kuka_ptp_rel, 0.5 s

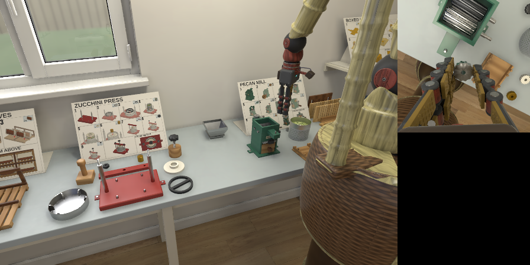R joints -9 -2 40 112 -1 28 -28, 437 60 248, 1 -1 -100, 60 -80 1, 27. Torso joints 415. Base. Camera -458 631 690, 86 -18 -48, -22 -98 -4

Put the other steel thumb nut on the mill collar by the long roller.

PTP_REL {A1 -5.85, A2 2.15, A3 1.44, A4 -1.15, A5 0.28, A6 -2.51, A7 -14.90}
GRIP(16.2)
